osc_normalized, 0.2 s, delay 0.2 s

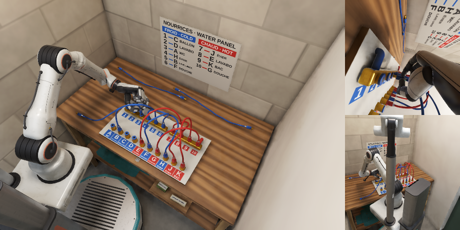R 504 -254 89, -71 -55 -43, 60 -80 2, 1, tips 24 50 156, 26 81 157, 9 64 89, -14 60 80, -31 59 72. Base. Camera -222 -625 1124, 58 14 -80, 24 -97 0

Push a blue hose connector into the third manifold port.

[0.000, 0.000, 0.000, 0.000, 0.000, 0.000, 1.00, 0.000, 0.000, 0.000, 0.000, 0.000, 0.000, 0.000, 0.000, 0.000, 0.000, 0.000, 0.000, 0.000, 0.000, 0.000, 0.000, 0.000, 0.000]
